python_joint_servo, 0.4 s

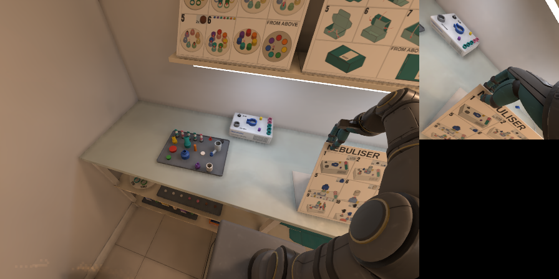R joints 9 1 -13 97 10 59 -24, 449 -116 259, -21 0 -98, 98 -1 -21, 1, tips 12 31 104, 22 45 106, 5 46 105. Torso joints 512. Base. Head 17 49. Camera 14 181 662, 63 19 -75, 29 -96 0
arm.servo_j([0.156, 0.011, -0.223, 1.701, 0.179, 1.028, -0.425])
arm.gripper.move(0.001)
arm.move_thumb(0.012, 0.031, 0.104)
arm.move_index(0.022, 0.045, 0.106)
arm.move_middle(0.005, 0.046, 0.105)
torso.move(0.512)
base.move(0.000, 0.000, 0.000)
head.move(0.299, 0.849)

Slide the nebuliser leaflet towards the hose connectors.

arm.servo_j([0.156, 0.027, -0.223, 1.565, 0.173, 1.146, -0.402])
arm.gripper.move(0.024)
arm.move_thumb(0.012, 0.022, 0.105)
arm.move_index(0.020, 0.060, 0.105)
arm.move_middle(0.004, 0.058, 0.104)
